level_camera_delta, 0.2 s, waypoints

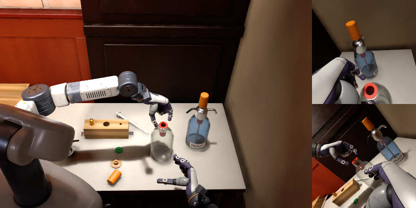R 79 934 651, -84 17 51, 52 0 86, 96, tips 15 -12 123, 21 106 124, 4 106 125, -13 107 122, -28 104 102. L 59 904 859, 19 94 -28, -85 1 -53, 31, tips 15 -16 124, 15 -79 126, 6 -44 73, -10 -41 64, -21 -39 58. Base. Camera 1884, 2 69 73, 100 -4 0

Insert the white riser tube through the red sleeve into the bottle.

R500500500t500500500 L492482510500499500491t500493500i500506500m500500501r500501501l500500500
